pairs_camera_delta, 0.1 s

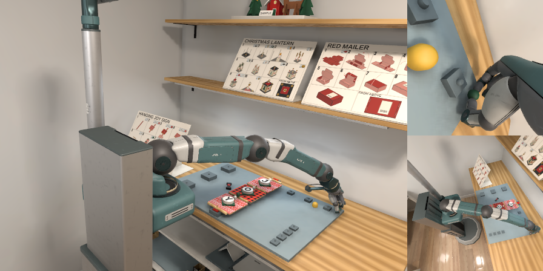R 597 334 1326, 27 96 -2, 60 -16 78, 7, tips 17 31 107, 18 61 108, 6 44 74. Base. Camera 1582, 5 -95 -30

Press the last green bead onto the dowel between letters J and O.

position x=+0 y=+0 z=+0 rotation rx=+0.1 ry=-0.1 rz=+0.0 grip=-2 thumb thumb_x=+0 thumb_y=-1 thumb_z=-1 index index_x=+0 index_y=-3 index_z=-1 middle middle_x=+0 middle_y=+0 middle_z=-1
